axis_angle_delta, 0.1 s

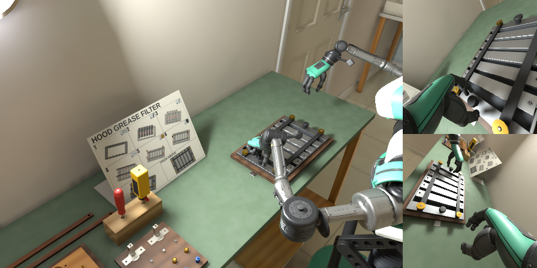R 470 -404 154, 0 -1 -100, 63 77 -1, 37, tips 15 21 124, 23 73 125, 6 73 125, -10 40 66, -21 39 60. L 527 42 52, -1 0 -100, -71 70 1, 42, tips 15 -18 124, 23 -75 125, 7 -75 125, -10 -41 64, -22 -40 56. Base. Camera 227 1054 991, 39 -68 -62, -87 -50 1

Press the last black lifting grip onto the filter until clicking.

right position: 0.0 0.0 0.0; gripper: 3.7; thumb: 0.0 0.0 0.0; ring: 0.0 0.0 0.0; little: 0.0 0.0 0.0
left position: 0.0 0.1 0.9; thumb: 0.0 0.0 0.0; index: 0.0 0.0 0.0; middle: 0.0 0.0 0.0; ring: 0.0 0.0 0.1; little: 0.0 0.0 0.1
base: 0.0 0.0 0.0
